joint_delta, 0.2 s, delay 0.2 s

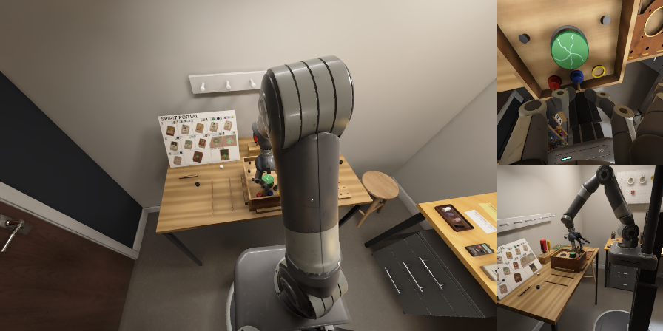R joints -25 21 -23 120 -16 69 82, 427 10 162, -30 -11 -95, -16 -97 16, 15, tips 0 -20 176, 30 125 156, 0 18 178, -30 125 156. Torso joints 859. Base. Head -5 50. Camera 17 150 823, 63 -6 -77, -9 -100 0

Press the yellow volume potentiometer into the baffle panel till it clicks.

R497497504497489498484511t500494500i500500500m500506500r500500500 B500500500 E500500
